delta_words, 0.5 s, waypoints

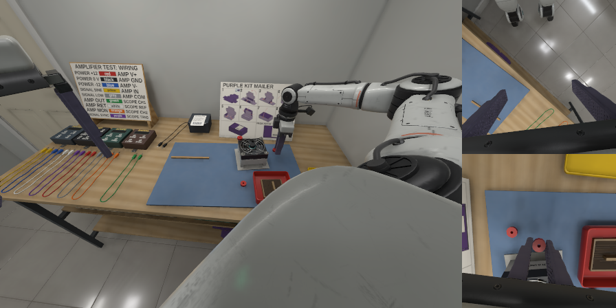R 217 473 539, 0 100 0, -15 0 -99, 25. L -280 186 161, 0 100 0, -69 0 -73, 128. Base. Head -47 43. Camera 549, 0 68 73, 100 0 0

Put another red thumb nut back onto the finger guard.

R left 27 up 61 near 16 ccw 57 close 25 L right 0 B500500500
